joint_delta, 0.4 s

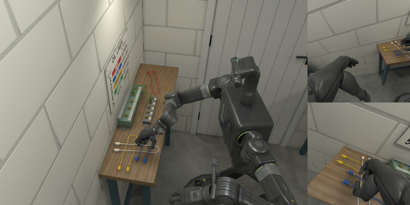R joints 61 17 -60 111 25 -100 91, 491 9 71, 10 31 -94, 95 -31 0, 12, tips 17 28 106, 17 66 108, 7 43 74, -10 40 66, -21 39 60. L joints 99 99 -65 115 107 -77 26, 347 403 256, 0 -35 -94, -100 0 0, 96, tips 15 12 123, 21 -106 124, 4 -106 125, -13 -107 122, -28 -104 102. Torso joints 283. Base. Camera 522 955 1296, -6 -73 -69, -100 8 0

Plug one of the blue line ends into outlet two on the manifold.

R454504496496471545538499t500500500i500500500m500500500r500500499l500500500 B500500500
